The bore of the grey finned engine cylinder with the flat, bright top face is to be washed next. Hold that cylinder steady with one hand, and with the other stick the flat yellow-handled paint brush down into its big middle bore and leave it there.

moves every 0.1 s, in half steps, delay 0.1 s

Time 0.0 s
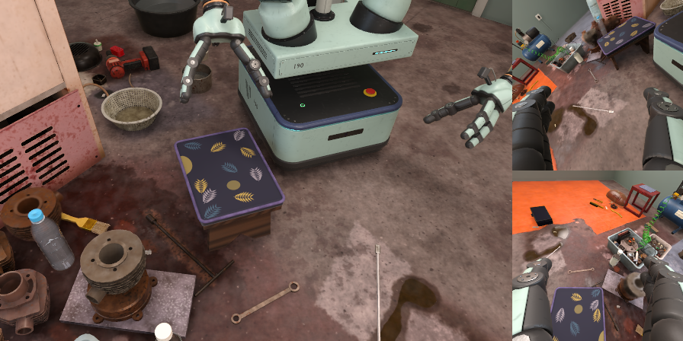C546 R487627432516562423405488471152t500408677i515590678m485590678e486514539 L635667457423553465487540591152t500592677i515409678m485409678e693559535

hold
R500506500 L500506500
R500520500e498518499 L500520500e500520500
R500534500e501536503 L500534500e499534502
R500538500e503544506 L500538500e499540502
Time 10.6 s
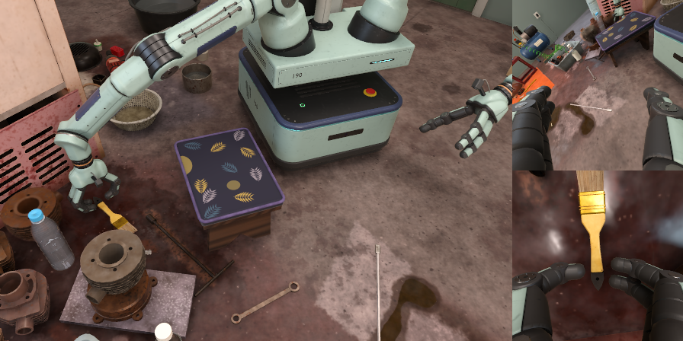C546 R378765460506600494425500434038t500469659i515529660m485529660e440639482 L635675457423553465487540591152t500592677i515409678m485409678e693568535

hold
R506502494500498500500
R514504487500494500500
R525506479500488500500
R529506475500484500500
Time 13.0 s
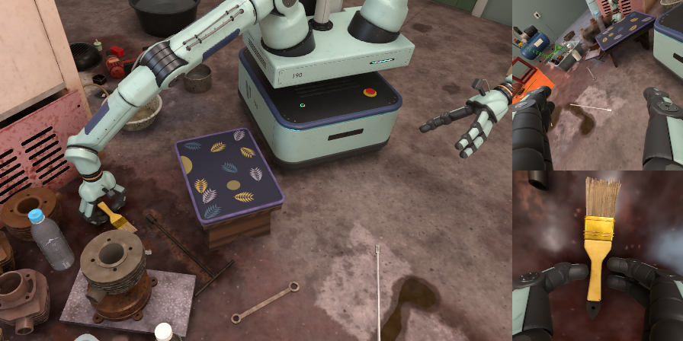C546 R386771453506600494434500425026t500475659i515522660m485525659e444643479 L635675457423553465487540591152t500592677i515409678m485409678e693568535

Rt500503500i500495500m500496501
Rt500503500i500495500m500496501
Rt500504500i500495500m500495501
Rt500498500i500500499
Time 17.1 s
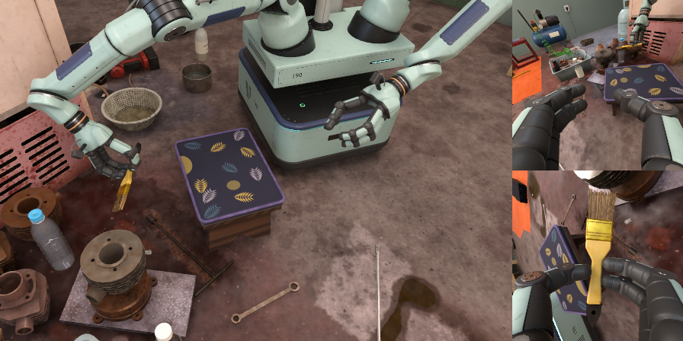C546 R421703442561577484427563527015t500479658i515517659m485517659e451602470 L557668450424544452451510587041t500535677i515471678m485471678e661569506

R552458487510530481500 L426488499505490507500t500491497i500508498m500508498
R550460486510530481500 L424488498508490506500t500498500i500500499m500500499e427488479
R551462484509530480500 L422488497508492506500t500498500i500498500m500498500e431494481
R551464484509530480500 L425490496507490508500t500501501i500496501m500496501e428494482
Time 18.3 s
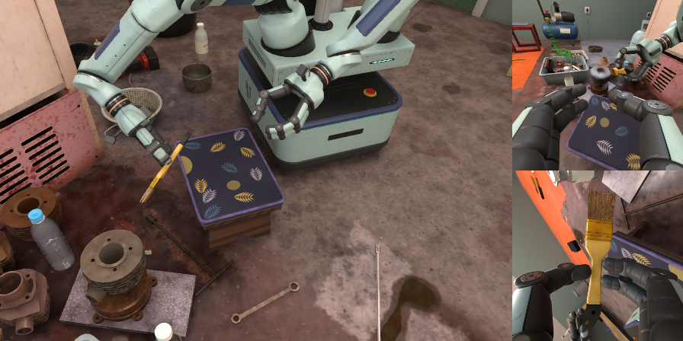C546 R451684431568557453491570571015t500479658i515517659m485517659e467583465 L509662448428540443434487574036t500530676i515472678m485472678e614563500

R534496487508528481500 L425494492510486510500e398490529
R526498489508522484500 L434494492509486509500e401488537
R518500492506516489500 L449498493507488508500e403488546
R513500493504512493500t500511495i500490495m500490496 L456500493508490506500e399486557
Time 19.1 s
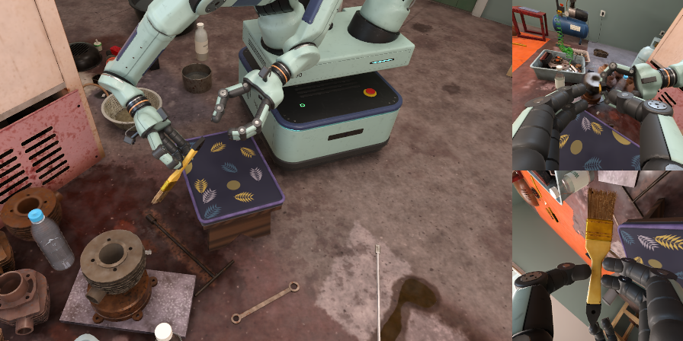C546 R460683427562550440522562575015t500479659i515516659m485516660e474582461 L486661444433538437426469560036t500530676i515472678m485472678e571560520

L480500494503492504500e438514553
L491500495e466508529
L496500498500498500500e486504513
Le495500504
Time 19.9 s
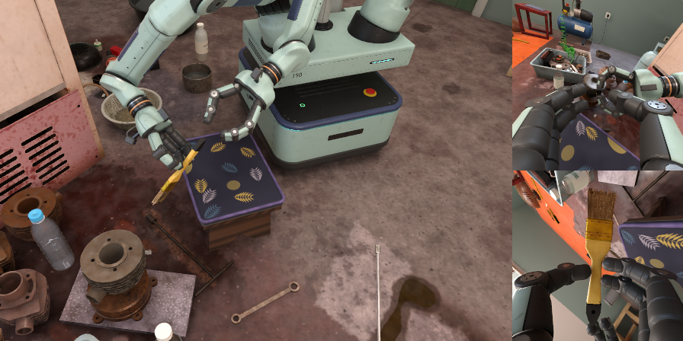C546 R460684427562550439523562575015t500479659i515516659m485516660e475582461 L482661443435538435424466556035t500530676i515472678m485472678e556562531

L485512490499500497500t500500501i500501500m500501500e470522518
L477518483497500496500t500498500i500502500m500502500e458534523
L474520481497500496500t500494498i500504499m500504499e454540523
L474522481497498496500t500499500i500500501m500500501e456542522
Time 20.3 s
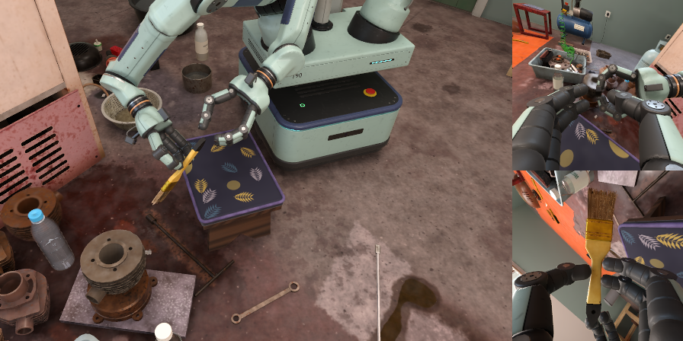C546 R460683427562550439523562575015t500479659i515516659m485516660e475582461 L477665440435539434424468556028t500526676i515476678m485476678e548569535

L478520481t500498500i500501500m500501500e465540515
L486514488498500499500t500493499i500505499m500505499e480526507
Lt500501500i500501500m500501500
Li500499500m500499500
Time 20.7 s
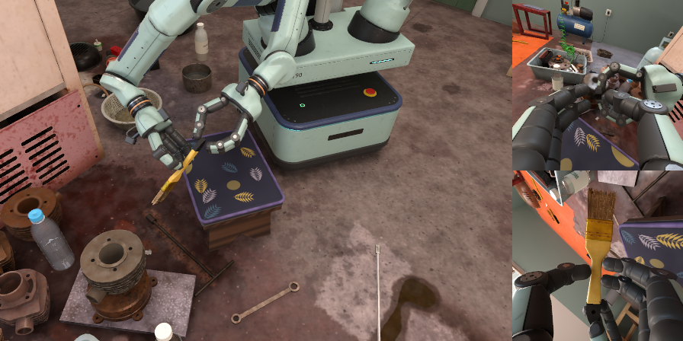C546 R460683427562550439523562575015t500479659i515516659m485516660e475582461 L474668437436539434423469556021t500521676i515478677m485478677e544575537

Lt500505501i500497501m500497501
Lt500502501
hold
R504498502
R506494506
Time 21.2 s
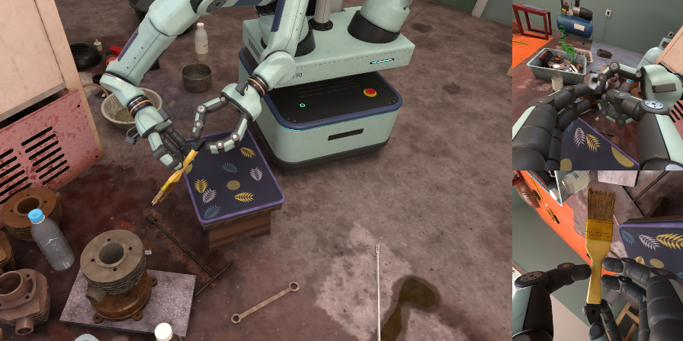C546 R460683427562550439523562575015t500479659i515516659m485516660e475582461 L474668437436539434423469556027t500526677i515476678m485476678e543575537

R511490508e496478512
R515488510e493470517
R515490510
R510492507
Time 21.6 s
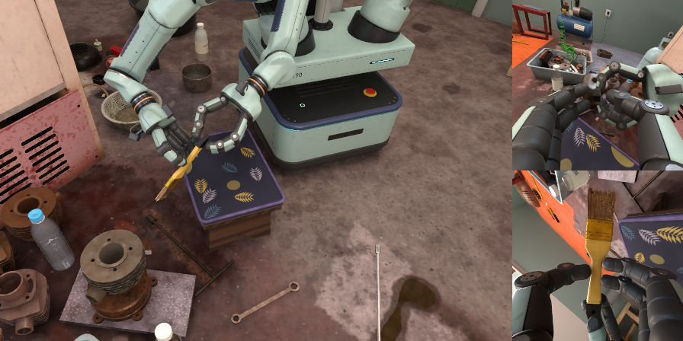C546 R463682429562550439523562575015t500479659i515516659m485516660e474578463 L474668437436539434423469556027t500526677i515476678m485476678e543575537

R505494503
hold
hold
R500500500 Lt500499500i500501500m500501500
Lt500495500i500504500m500504500
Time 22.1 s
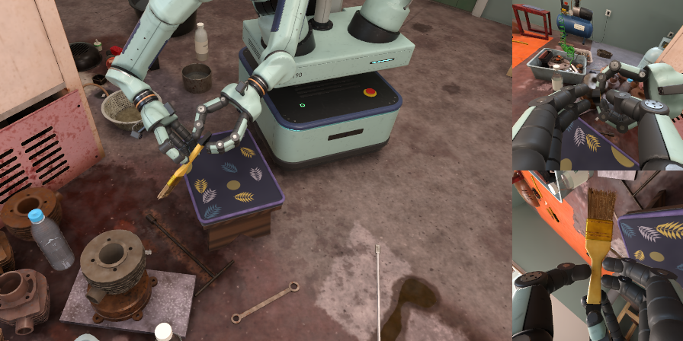C546 R464681429562550439523562575015t500479659i515516659m485516660e475576464 L474668437436539434423469556027t500526677i515476678m485476678e543575537

Li500505500m500505500
Lt500495500i500505500m500505500
Lt500495500i500505500m500505500
Lt500495500i500505500m500505500
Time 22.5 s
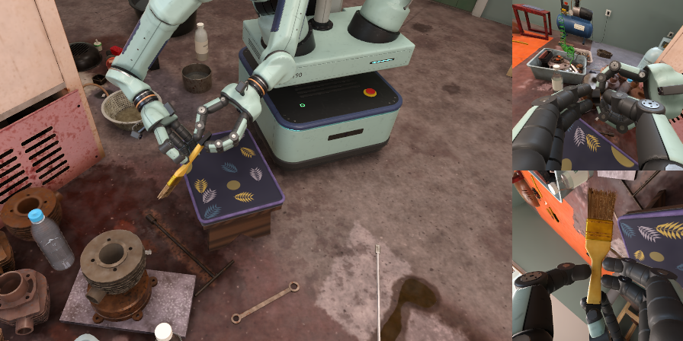C546 R464681429562550439523562575015t500479659i515516659m485516660e475576464 L474668437436539434423469556017t500520677i515481678m485481678e543575537

Lt500495500i500505500m500505500
Lt500495500i500505500m500505500
Lt500495500i500505500m500501500
Lt500495498i500504498m500504498
Lt500488494i500509496m500510496
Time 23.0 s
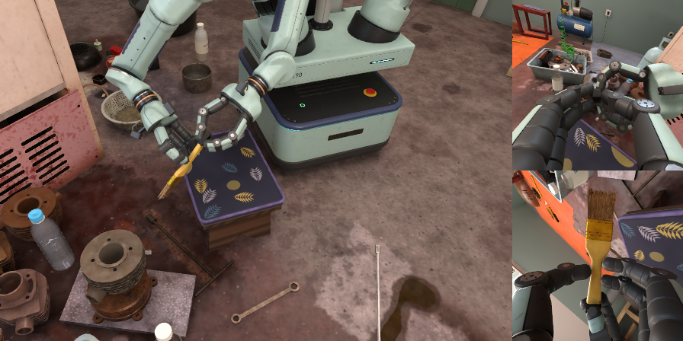C546 R463681429562550439523562575015t500479659i515516659m485516660e475576464 L474668437436539434423469556008t500515677i515485679m485484679e543575537

Lt500482490i500514493m500516493
Li500515494
Lt500482492i500515494m500516494
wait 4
Rt500507497i500494497m500494497
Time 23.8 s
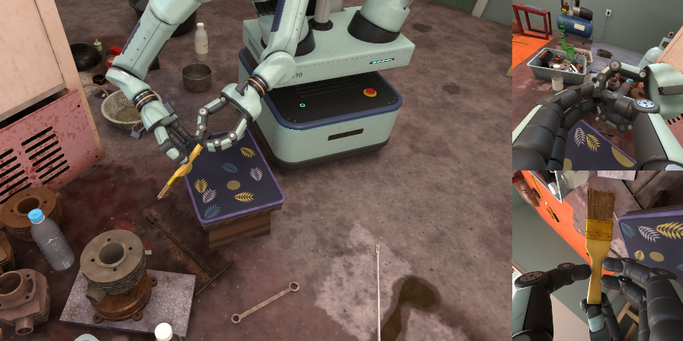C546 R464681429562550439523562575015t500479659i515516659m485516660e475576464 L474668437436539434423469556005t500514676i515486678m485486678e543575537

Rt500501500i500499500m500499500
Rt500499500i500501500m500501500
hold
Rt500499500i500502500m500501500
Rt500499500
Rt500495500i500504500m500504500
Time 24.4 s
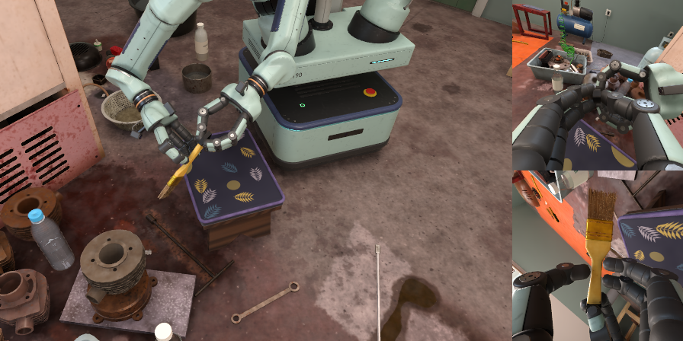C546 R464681429562550439523562575019t500477659i515518659m485519660e475576464 L474668437436539434423470556005t500514676i515486678m485486678e543575537

Rt500492500i500508500m500509499
hold
Rt500498500m500505500
Rt500501500i500503501
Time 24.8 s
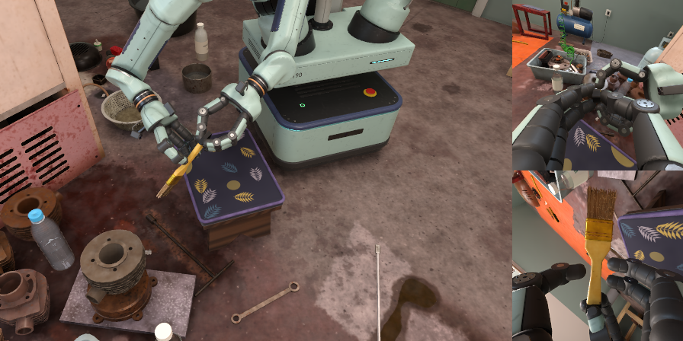C546 R464681429562550439523562575033t500471659i515526660m485527660e475576464 L474668437436539434423469556005t500514676i515486678m485486678e543575537

Rt500502500
R499498502t500500499i500503501m500501500
R498496504t500496500i500506500m500505500
R494494508t500492501i500509501m500508501
R486490513t500489506i500511506m500511506
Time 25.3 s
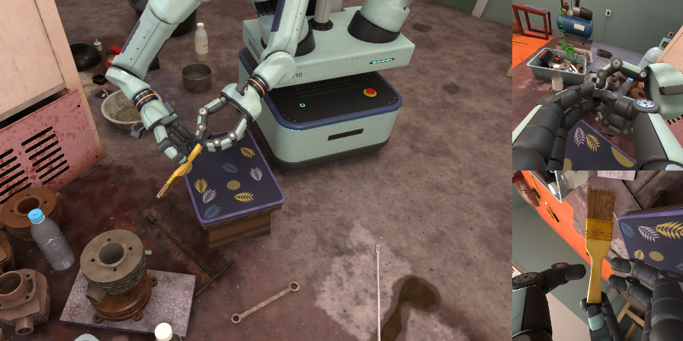C546 R463680430562550439523562575037t500469658i515529660m485529660e475576464 L474668437436539434423469556005t500514676i515486678m485486678e543575537

R482486517t500489511i500507508m500507508
R478484520t500490514i500510514m500510514
R473484520501502498500t500490513i500511513m500511513
R467488519503506495500t500490508i500511509m500512509
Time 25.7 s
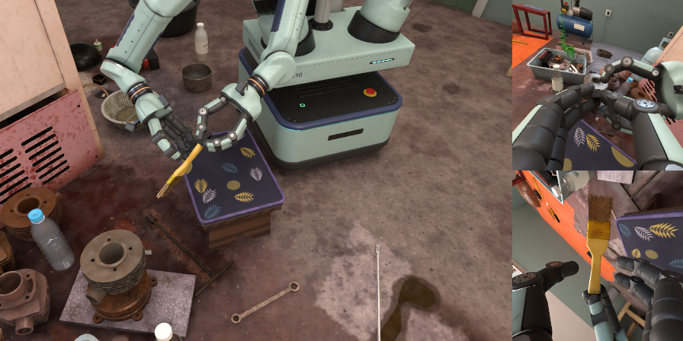C546 R459677434562550439524562575063t500456671i515542672m485541672e472574466 L474668437436539434423469556005t500514676i515486678m485486678e543575537

R461494513505508491500t500490503i500512504m500512504
R456502506506510489500t500489500i500511501m500512501 L500500500498500499500
R451510499507512488500t500489499i500512500m500513500 L498500499496502498500
R449516493508514486500t500487500i500512500m500512500 L498502499497504496500
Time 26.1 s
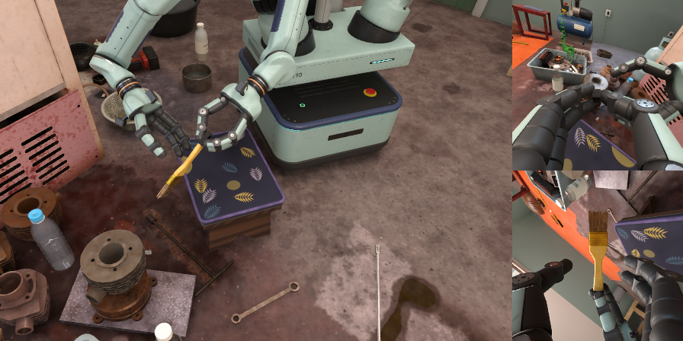C546 R450677436561548437533557575091t500443677i515556678m485556678e466575469 L474668437436539433423470557005t500514676i515486678m485486678e543575537

R450520487508514486500t500487500i500512500m500512500 L499502497496506495500
R452524483507514488500t500487500i500512500m500512500 L499500497492508494500
R454526480507512488500t500487500i500512500m500512500 L499502497490508493500
R455526478506512489500t500489500i500512500m500512500 L497502496490510490500
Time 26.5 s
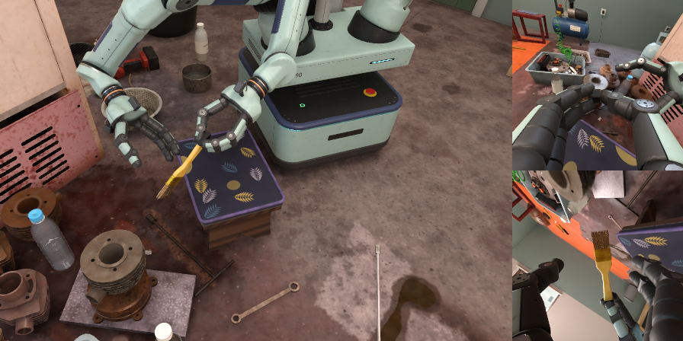C546 R438682432560545434547547575125t500425677i515572679m485573678e458587469 L473668437434538435425477562005t500514676i515486678m485486678e543576537

R456528476506512489500t500490501i500512500m500511500e487556491 L497504496490510490500
R457528475507512490500t500491500i500512499m500511499e490558490 L497504496490510490500
R461530472507512490500t500493501i500510500m500510500 L497504496490512490500
R461530472505512491500t500495500 L497500496487512491500
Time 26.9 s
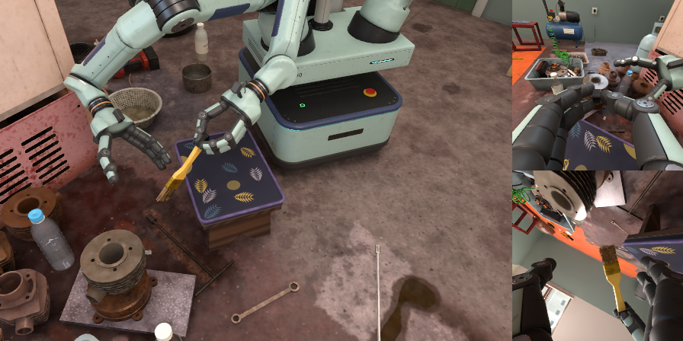C546 R428688427558544431556539573152t500413677i515588678m485587678e455600467 L473669436432538437429488570005t500514676i515486678m485486678e542578536

R461532470505512491500t500495499i500503500 L497502496487510491500
R463532471506512489500 L496502498490510490500
R464532469506512489500 L497502496490512490500
R465534468505514491500t500499500 L498504495490512490500
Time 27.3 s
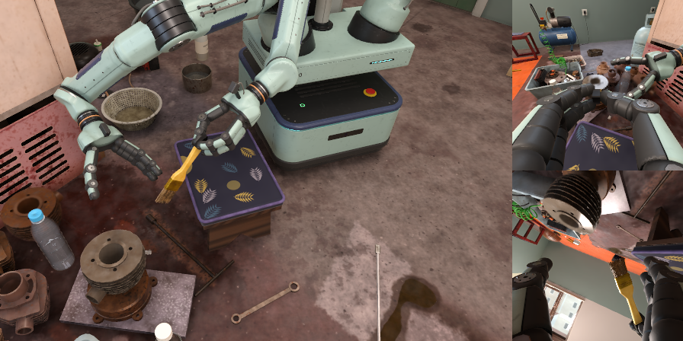C546 R421694421556543429564532570152t500409676i515590678m485590678e453609468 L472670435430538439434499575005t500514676i515486678m485486678e541580537

R467534469506514492500 L497504496490510490500
R469534470507512490500 L497500496489510492500
R470536468507514488500 L496502498489510492500
R471538466507516488500 L499504497490510490500
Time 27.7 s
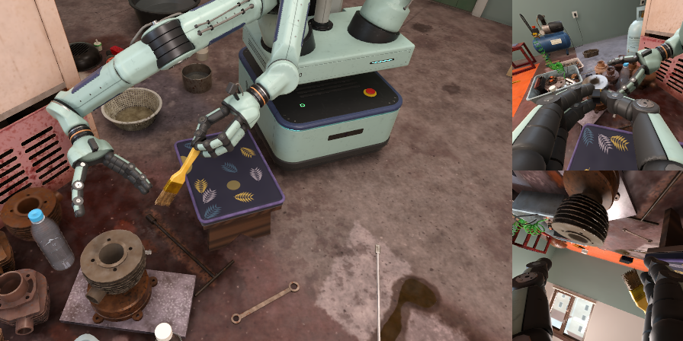C546 R413703413554541426573521565152t500408676i515590678m485590678e450625470 L471671434428539442441511580005t500514676i515486678m485486678e541582536

R472536467508516489500 L498502499491510491500
R479538468509518487500 L499500497494506494500
R483538468508518486500 L499500497495504497500
R487534473508518486500 L498500499496504498500
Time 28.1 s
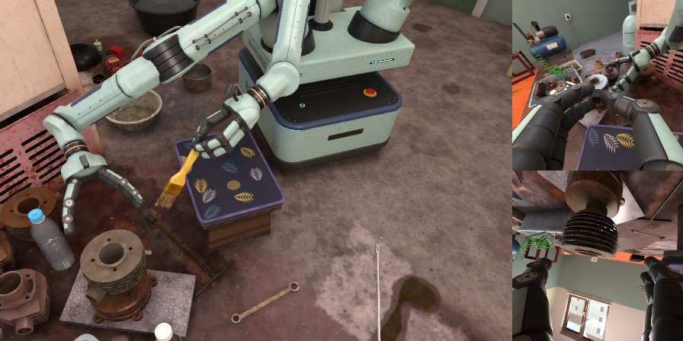C546 R409710407550541424580510558152t500408677i515590678m485590678e448634472 L471671434427539444446518582005t500514676i515486678m485486678e541583535

R492526477508516489500 L498500499496502498500
R494518486506512492500
R498510492503508495500
hold
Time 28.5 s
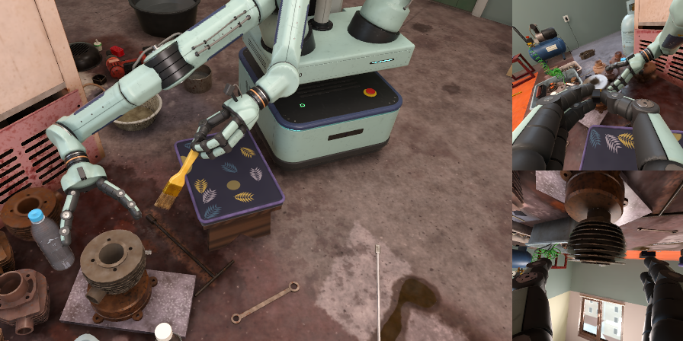C546 R407716403546540421586500551152t500408677i515590678m485590678e448640474 L471671434427539444448520583005t500514676i515486678m485486678e540584536

R501500498
hold
hold
R504504493
R510510485e509512496
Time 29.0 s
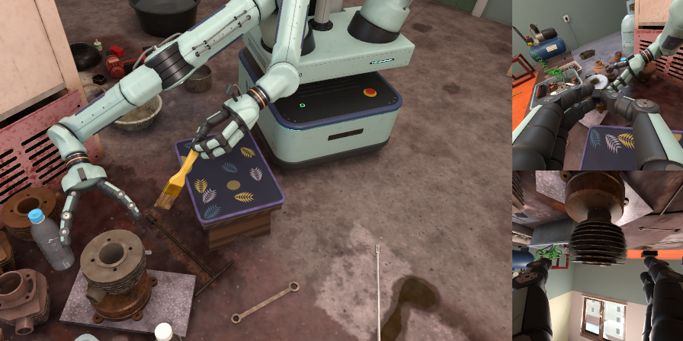C546 R407716402546540421587500550152t500408677i515590678m485590678e448640474 L471671434427539444447520583005t500514676i515486678m485486678e540584536

R518518475e512518495
R521522466e511522497
R520522463e510522498
R520520467
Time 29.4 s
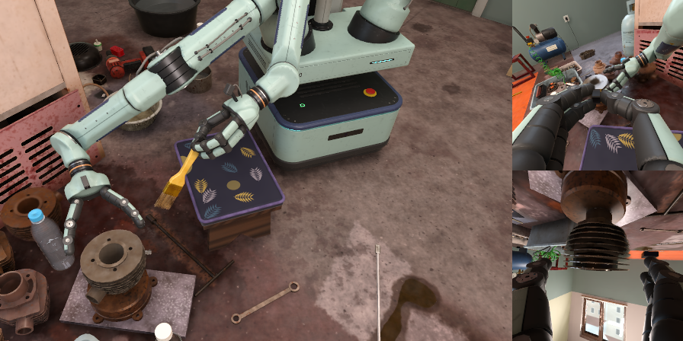C546 R410719397546540421586500550152t500408677i515590678m485590678e450643474 L471671434427539444447520583005t500514676i515486678m485486678e540584536

R517514473
R515512476
R514512478
R510510481
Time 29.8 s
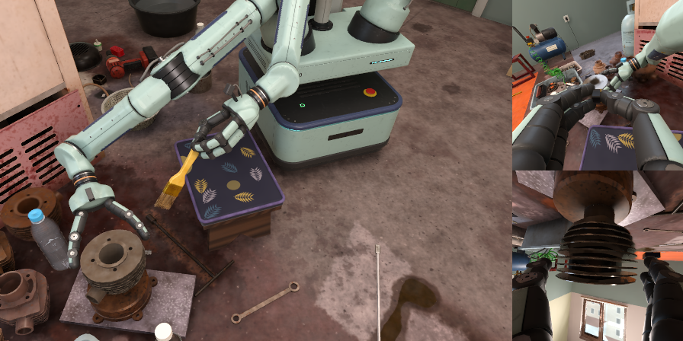C546 R414723391546540421586500550152t500408677i515590678m485590678e451647473 L471671434427539444447520583005t500514676i515486678m485486678e540584536

R508506486
R505504491
hold
hold
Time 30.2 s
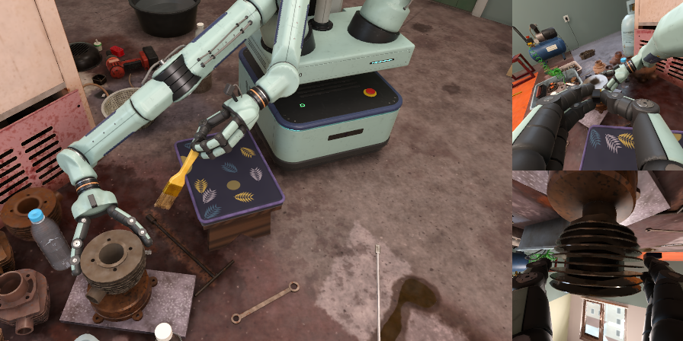C546 R416725387546540421586500550152t500408677i515590678m485590678e452649474 L471671434427539444447520583005t500514676i515486678m485486678e540584536

R500498500t500502500i500498500m500498500
Rt500505500i500495500m500495500
Rt500505500i500495500
R500500500t500505500i500495500m500496500
Rt500499500i500496500m500496500
Ri500495500m500496500
Ri500496500m500501500
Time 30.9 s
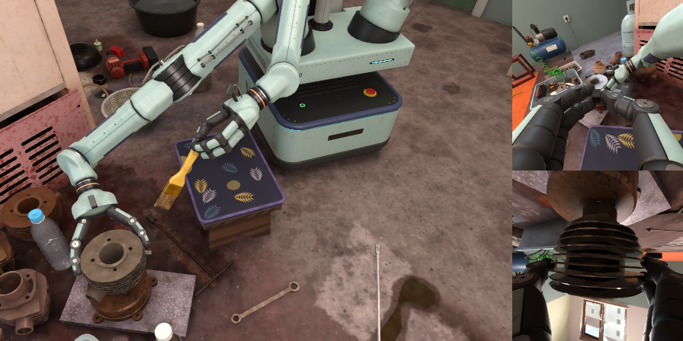C546 R416725387546540421587500550149t500413676i515583678m485584678e452649474 L471671434427539444447520583005t500514676i515486678m485486678e540584536

Rt500507502i500496501m500496501
Rt500522505i500486504m500485504
Rt500536506i500474505m500473505
Rt500539505i500470505m500470505
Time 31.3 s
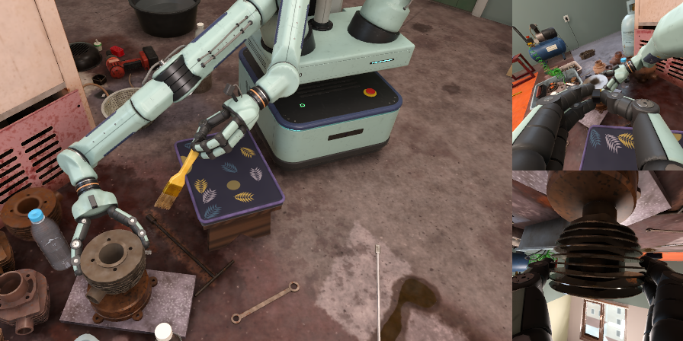C546 R416725387546540421587500550145t500414677i515581678m485583679e452649474 L471671434427539444447520583005t500514676i515486678m485486678e540584536

Ri500469504m500470504
hold
Rt500538504
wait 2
R502496501
R503494504
R506494506
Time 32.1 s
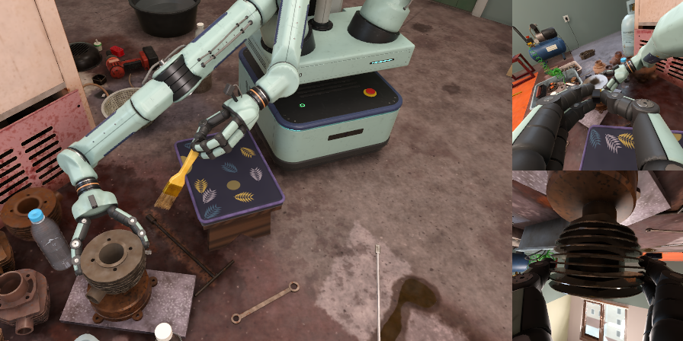C546 R416725388546541421587500550144t500415677i515580679m485582679e453648473 L471671434427539444447520583005t500514676i515486678m485486678e540584536

R510492507499500502500
R512492511495500504500
R515492515492498507500 L502498501
R517492516491498509500
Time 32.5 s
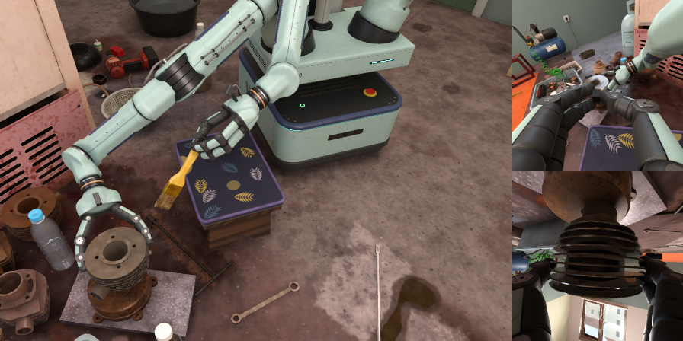C546 R418725390545540420587502550144t500415677i515580679m485581679e455645470 L471671434427539444447520583005t500514676i515486678m485486678e540584536

R517492518490500510500e522484476
R519492519487500511500
R519492519486498513500
R517492518486498513500
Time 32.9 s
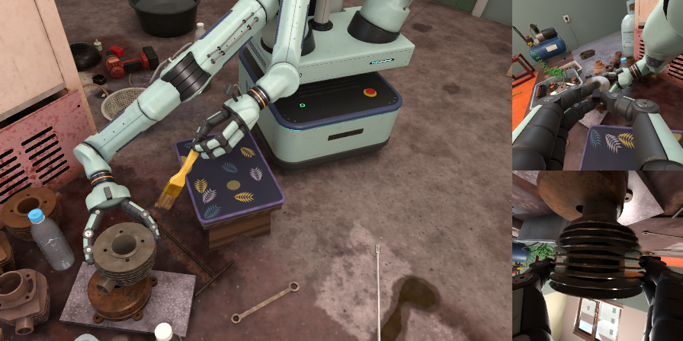C546 R422724394542538418586511549144t500415677i515580679m485582679e460642465 L471671434427539444447520583005t500514676i515486678m485486678e540584536

R517494516489500512500
R512496511490500510500
R509496509491498509500
R505498507493498505500
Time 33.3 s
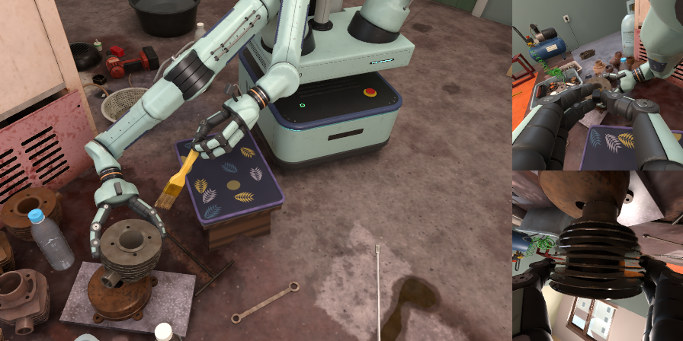C546 R425724396539535415585522548144t500415677i515580679m485582679e462639463 L471671434427539444447520583005t500514676i515486678m485486678e540584536

R504498505
R501498503497500501500
R502498501
hold
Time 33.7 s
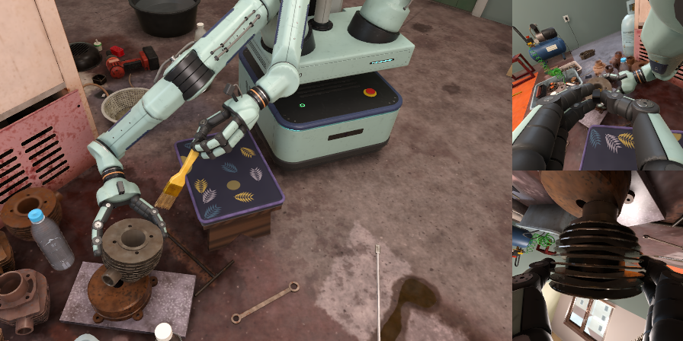C546 R426724397539534414584525548144t500415677i515580679m485582679e462639463 L471671434427539444447520583005t500514676i515486678m485486678e540584536

hold
R502498501497500501500 L500500500
R503498504496500503500 L498502499
R505498507494500506500 L497504496
R508498506494498508500 L497506496
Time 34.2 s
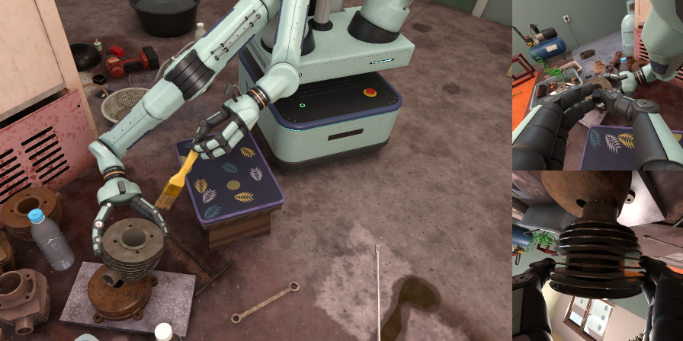C546 R426724398538533414584527547144t500415677i515580679m485582679e463639462 L470672434427539444447520583005t500514676i515486678m485486678e540584536

R511498508491498509500 L496508498502498501500
R512500511488500510500e509506496 L495510497
R511500513488500510500 L494510494
R511500513487500511500 L494512494500498500500
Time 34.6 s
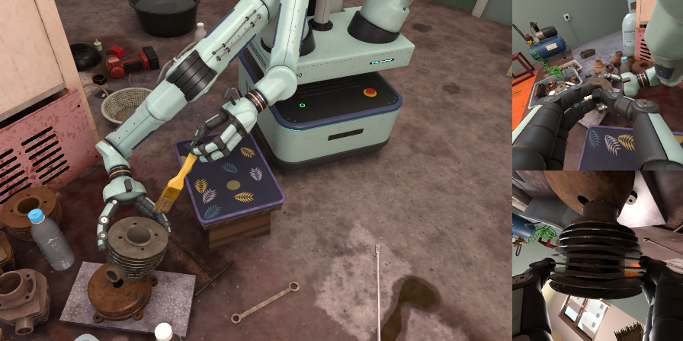C546 R429724400536529411581537545144t500415677i515580679m485582679e464639461 L469674433427539444447519582005t500514676i515486678m485486678e540587534

R513502514487500511500 L494510494
R514502512487498511500 L494512494500498500500
R512502511487498511500 L494512494
R510504512487498511500 L493512496502498501500
